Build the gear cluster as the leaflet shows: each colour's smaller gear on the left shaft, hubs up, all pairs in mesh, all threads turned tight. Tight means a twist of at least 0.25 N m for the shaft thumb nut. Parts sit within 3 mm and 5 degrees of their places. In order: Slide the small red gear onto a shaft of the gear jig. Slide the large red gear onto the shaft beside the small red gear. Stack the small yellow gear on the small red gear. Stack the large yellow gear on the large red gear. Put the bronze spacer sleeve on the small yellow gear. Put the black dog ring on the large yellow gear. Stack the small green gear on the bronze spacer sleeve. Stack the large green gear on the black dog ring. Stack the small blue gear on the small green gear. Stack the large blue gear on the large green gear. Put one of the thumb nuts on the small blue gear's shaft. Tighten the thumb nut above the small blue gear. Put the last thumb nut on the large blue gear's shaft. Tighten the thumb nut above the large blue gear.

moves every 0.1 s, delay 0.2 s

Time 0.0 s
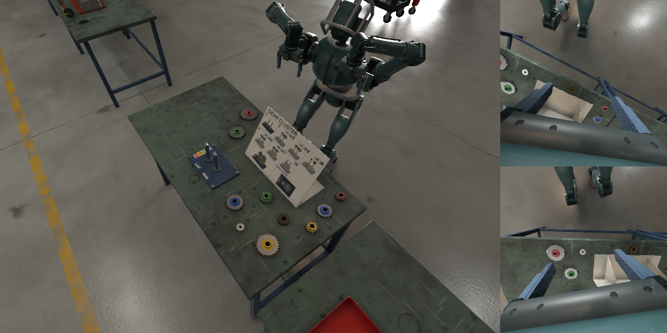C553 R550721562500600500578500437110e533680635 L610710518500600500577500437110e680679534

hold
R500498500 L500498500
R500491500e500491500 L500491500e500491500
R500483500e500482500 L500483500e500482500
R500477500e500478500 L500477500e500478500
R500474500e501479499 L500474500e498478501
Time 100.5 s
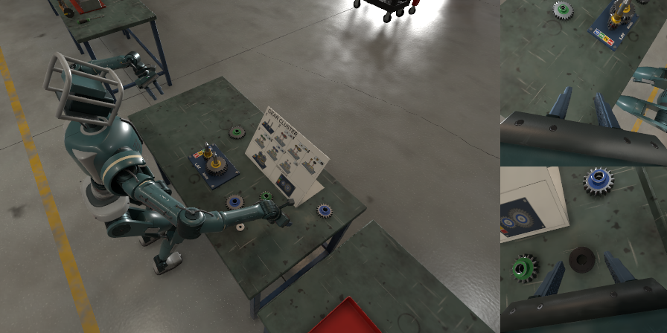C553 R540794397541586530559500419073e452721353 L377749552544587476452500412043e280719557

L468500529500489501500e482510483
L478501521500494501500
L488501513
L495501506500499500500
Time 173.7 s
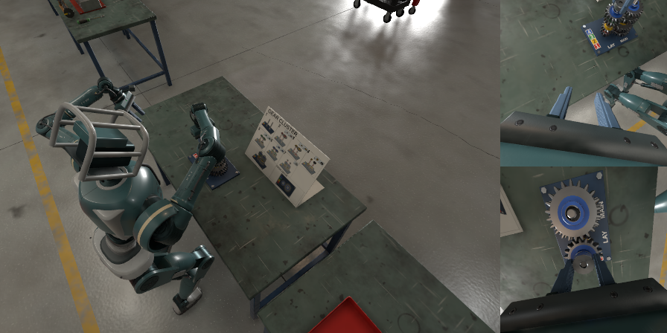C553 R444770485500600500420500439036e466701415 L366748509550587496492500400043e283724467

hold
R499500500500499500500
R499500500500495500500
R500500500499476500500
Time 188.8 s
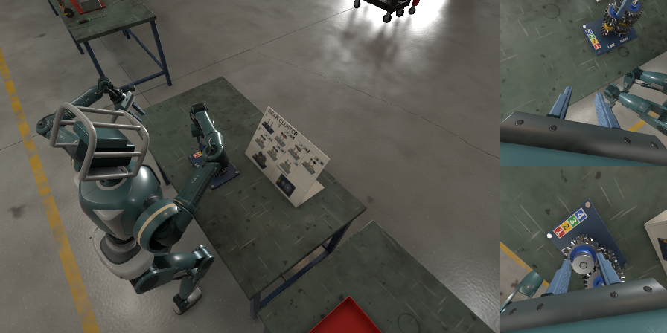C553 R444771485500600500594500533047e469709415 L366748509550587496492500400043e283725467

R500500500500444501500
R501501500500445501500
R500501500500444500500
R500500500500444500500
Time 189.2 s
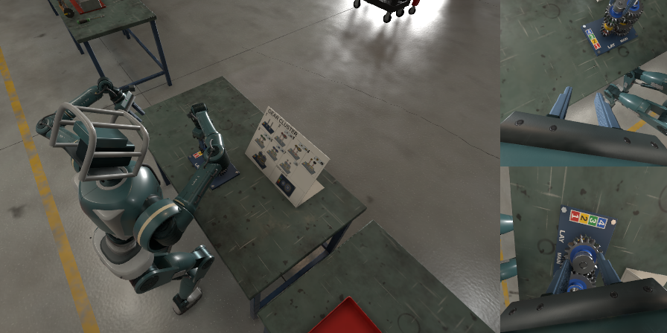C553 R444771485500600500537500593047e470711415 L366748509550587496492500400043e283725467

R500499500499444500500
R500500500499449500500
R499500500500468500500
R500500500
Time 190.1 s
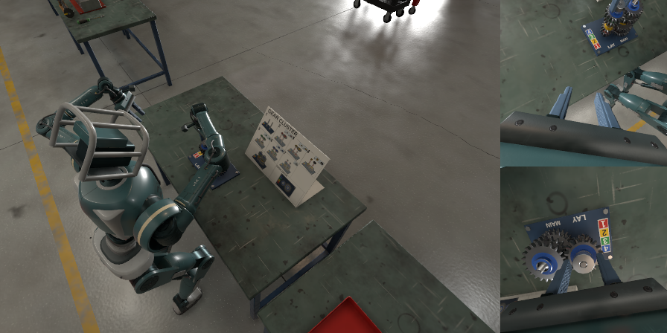C553 R444771485500600500439500579047e470713415 L366748509550587496492500400043e283725467

R500500500500500500460
R500500500500500500460
R500500500500500500463
R500500500500504500500
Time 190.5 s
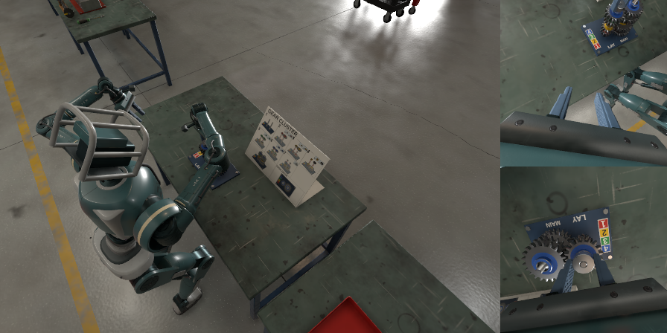C553 R444771485500600500439500579036e470713415 L366748509550587496492500400043e283725467

R500500500500523500500e499495500
R500500500500543500500
R500500500500552500500
R500500500500554500500
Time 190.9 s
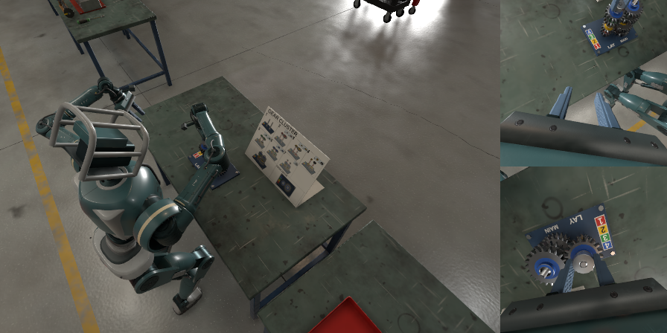C553 R444771485500600500459500591036e470712415 L366748509550587496492500400043e283724467

R500500500500554499500
R500500501500554499500
R500500501501554499500
R500500501501554499500
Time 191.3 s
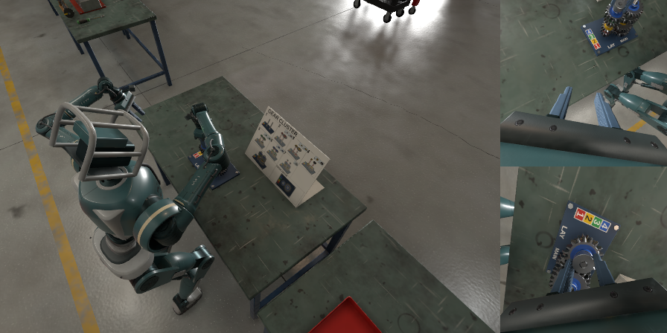C553 R444771485500600500540500592036e470711415 L366748509550587496492500400043e283724467

R500500501501554499500
R500500501501554499500
R500500502501553499500
R500500502501554499500
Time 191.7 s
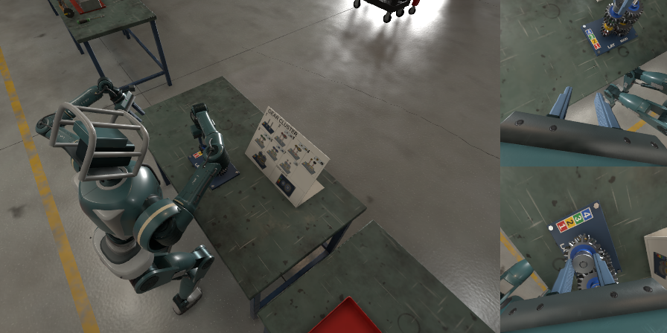C553 R444771485499600500594501533036e470710415 L366748509550587496492500400043e283724467

R501500502501554499500e497491500
R501500502500554499500
R501500502500554498500
R501500501500554498500
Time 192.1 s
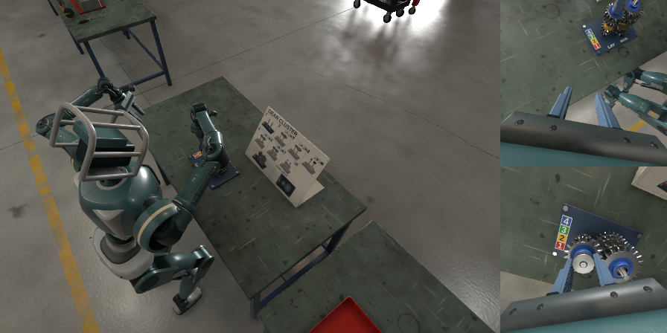C553 R444771485499600500589501454036e469708414 L366748508550587496492500400043e283724467

R501500501500554498500
R502500501500554499500
R502500501500554499500
R502500501500551499500
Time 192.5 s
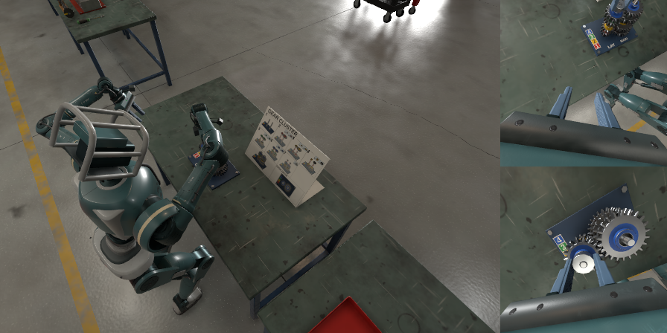C553 R444771485499600500526501403036e468705414 L366748509550587496492500400043e283724467

R502500501500542499500
R502500500500531499500
R502500500500517499500
hold
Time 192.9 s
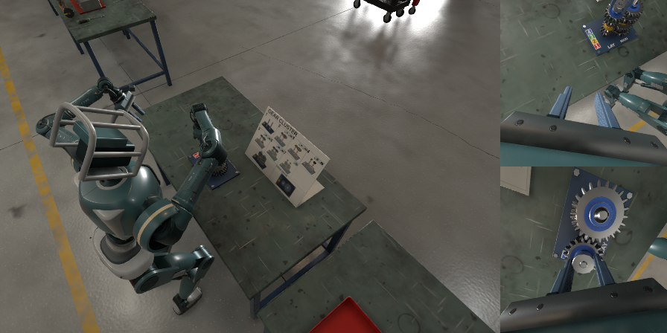C553 R444771485499600500458500409036e467703415 L366748509550587496492500400043e283724467

hold
R501500500500502500511
hold
hold
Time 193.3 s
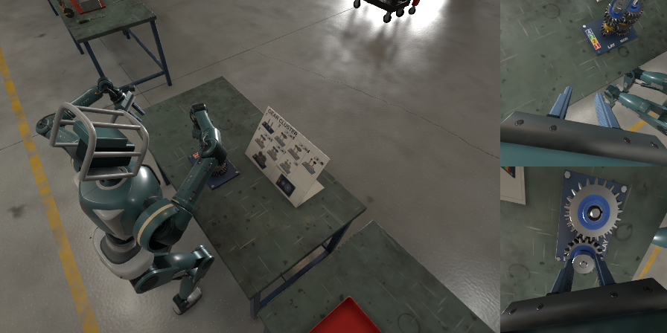C553 R444771485500600500451500413038e467703415 L366748509550587496492500400043e283724467

hold
R500499500 L500500500500500500510
R501493499 L502502502500498500500
R504486496 L505506505501495500500
R513478488 L510511508501491500500
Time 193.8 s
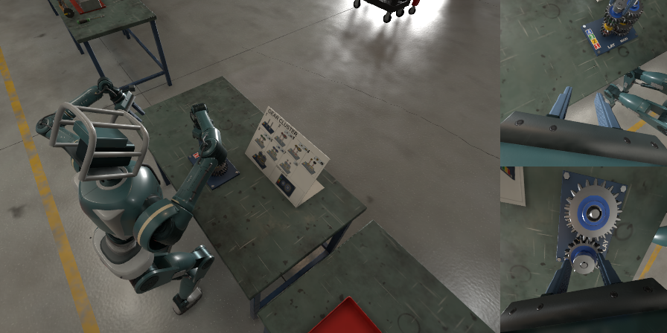C553 R444771485500600500450500414047e467703415 L366748509550587496492500400047e283724467

R521474479 L513514511500487500500
R528476470 L515516512500484500500
R531480465 L516518513500483500500
R532484462 L515518514500483500500
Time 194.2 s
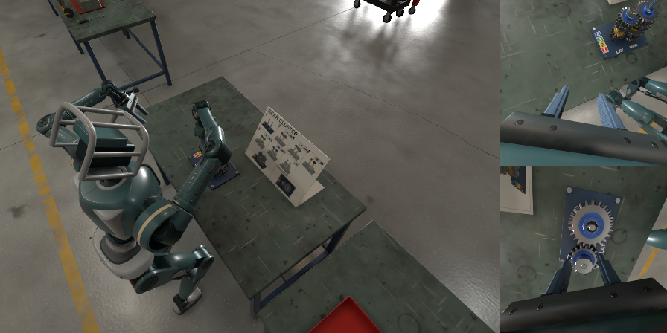C553 R449762480500600501450500413047e473696409 L370752512550587503506500400053e284723468

R532487460499500500500 L515519514501483500500
R530490459 L515519513501484500500
R530491458 L515519513500483500500
R529493457e521492456 L514519514500483500500
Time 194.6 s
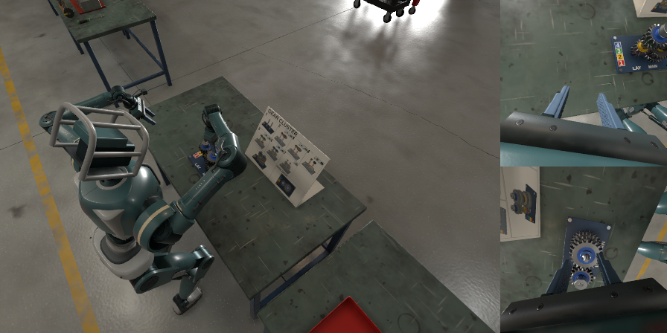C553 R463755464500600501450500414047e487689392 L377761518547587516531500405053e287722472

R528494456e518493455 L515518514501483500500
R527494456 L515518513501483500500
R527495456 L515517513500483500500
R525495454 L515517514500483500500
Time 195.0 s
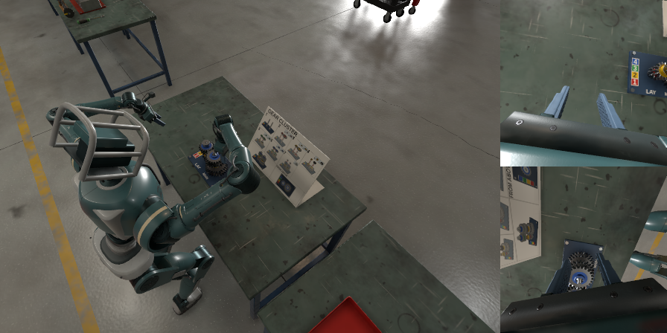C553 R476751444500600501450500414047e497686372 L384769524542587527554500416053e292720479

R524496454 L516515515501483500500
R524497454 L516514514500484500500
R523497454 L515511513500485500500
R523497453 L511508511500489500500
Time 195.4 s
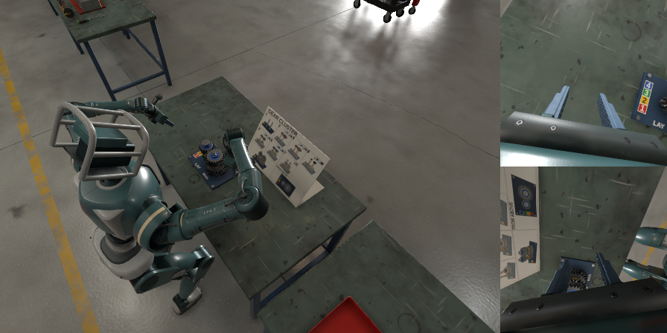C553 R488749424500600501450500414047e503688350 L391777530534586537574500433053e302720487

R522498453 L508504507500494500500
R522498453e493518453 L504502503
R522499453 L502500501e502497502
R521500452 Le501497502
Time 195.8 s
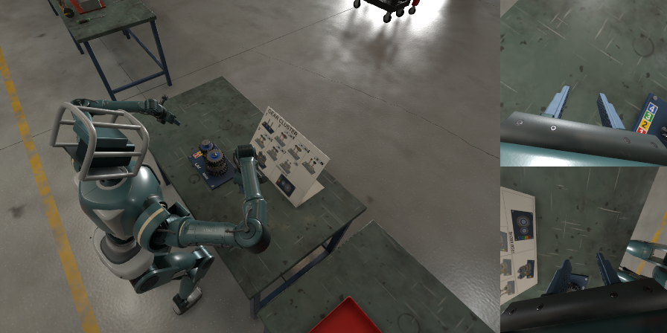C553 R499748401500600501450500413047e502697322 L397780535527587542584500446053e311721493

R522501452
R522501455
R521501460 L499500500
R516501471
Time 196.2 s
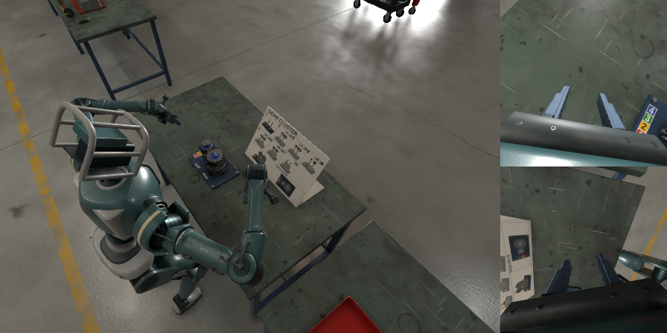C553 R508748382500600501450501413047e498707308 L397780535527587542584500446053e311720493

R511500482
R506500492499500500500
R502500498
hold
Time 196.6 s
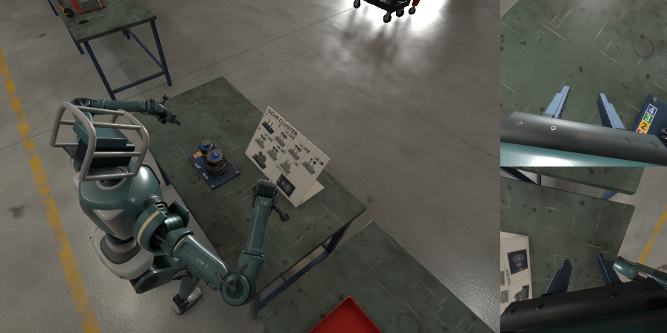C553 R515748369500600501450501413047e494716299 L397780535527587542584500446053e311720493

hold
B500501497
B500504490
B500508479
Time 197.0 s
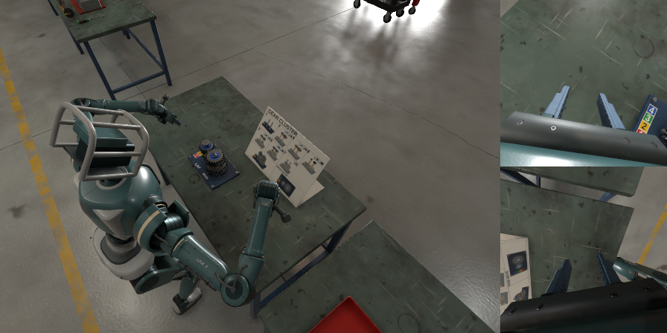C553 R515748368500600500450500413047e494716299 L397780535527587542584500446053e311720493

B499512467
B499516456
L500500500 B500519448
B500522440
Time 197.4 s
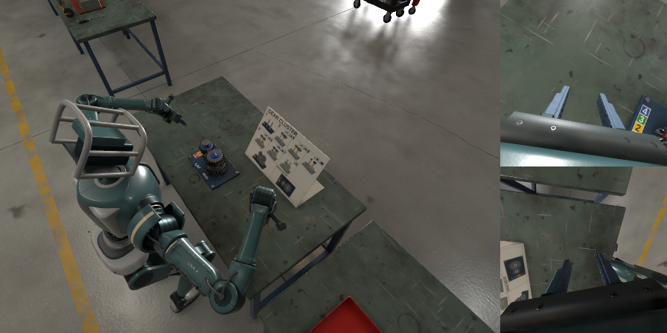C553 R511748360500600500443500418047e486716295 L407780536530587540580500440053e316720499

B500524433
B500526428
B500528425
B500528424
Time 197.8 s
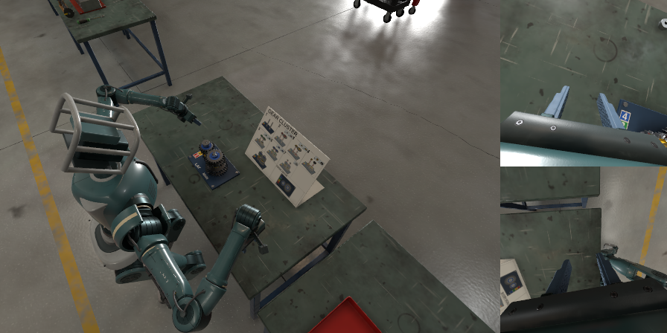C553 R498748343500600500429500430047e463716284 L430780536537587533567500426053e332720516

B500527424
B500526426
B500525430
B500524435
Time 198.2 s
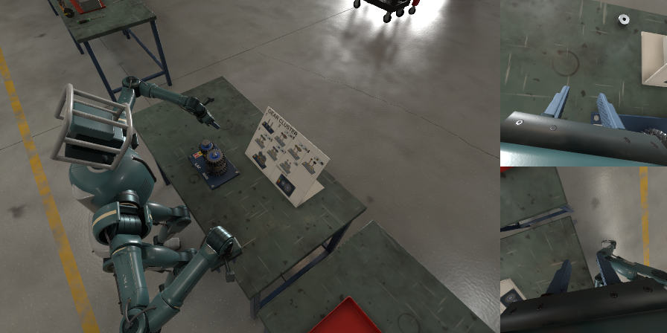C553 R475748323500600500413500451047e422716276 L460780527545587522545500411053e364720535

B500521443
B499518451
B499515459
B500511470
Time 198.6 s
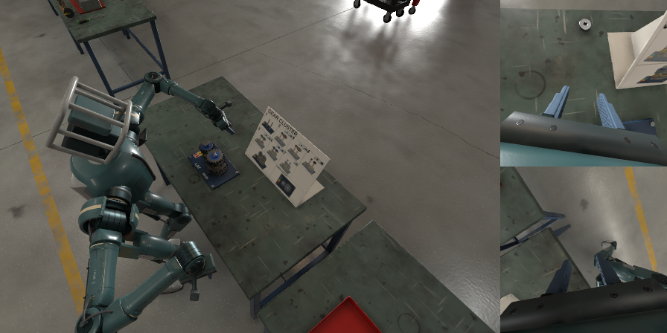C553 R459748315500600500406500466047e401716276 L478780519548587515530500404053e382720542

B500507481
B500503492
hold
hold
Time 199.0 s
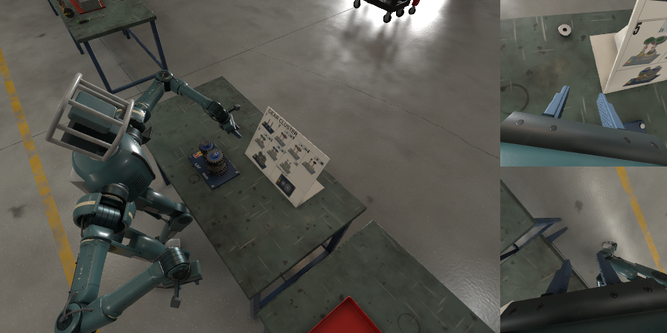C553 R450748312500600500403500474047e387716278 L486780513549587511521500402053e395720544

hold
hold
L500493501
L502486504
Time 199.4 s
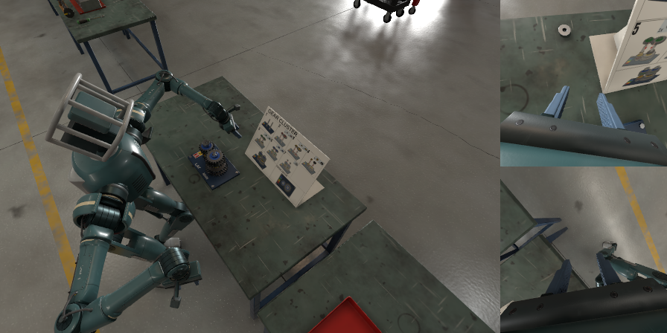C553 R451748312500600500403500474047e387716278 L486780513549587511522500402053e395720544

L507483516
L513485529
L521499535
L529513535
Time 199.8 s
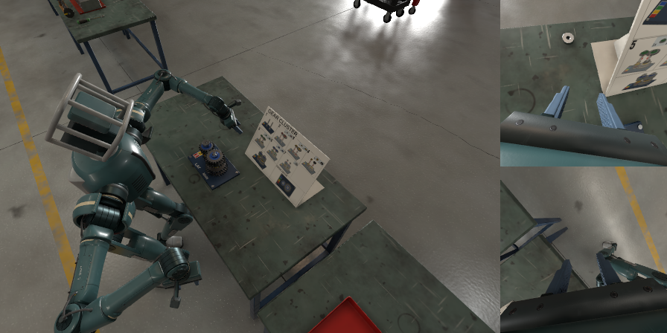C553 R451748312500600500403500474047e387716278 L488774518549587511522500402053e394719545

L534521531
L536524526
L539525522
L542524519e541508479
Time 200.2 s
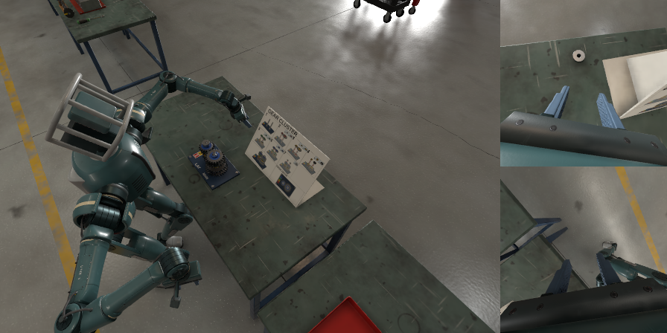C553 R451748312500600500403500474047e387716278 L501780533549587510522500402053e400720543

L541521516
L539517515
L529513512
L517507508
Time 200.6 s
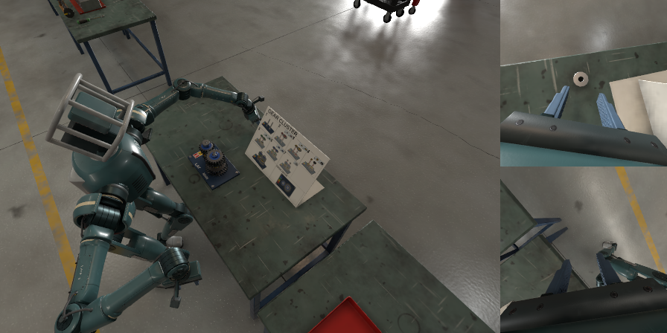C553 R451748312500600500403500474047e387716278 L521791542548587510522499402053e421726530

L508502504
hold
hold
hold
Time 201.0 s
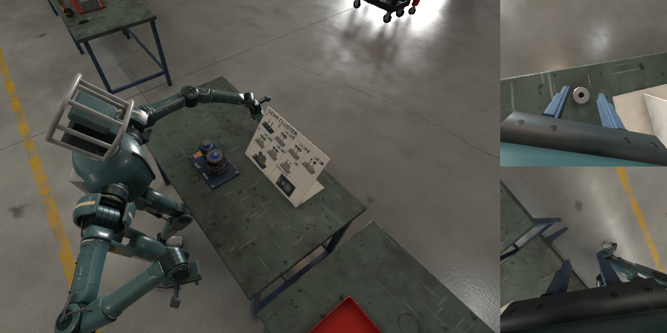C553 R451748312500600500403500474047e387716278 L526793544549587510522499402053e427729525

L501509501501506500500
L503517501501513500500
L502521500500516500500
L501520500500515500500
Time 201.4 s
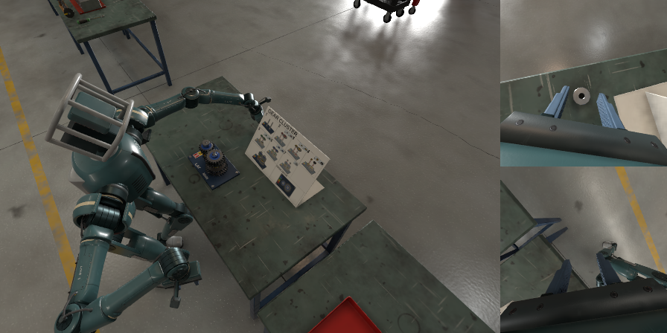C553 R451748312500600500403500474047e387716278 L526796544549587508515500401053e427730525

L500515500500509500500
L500509499
hold
L500501500
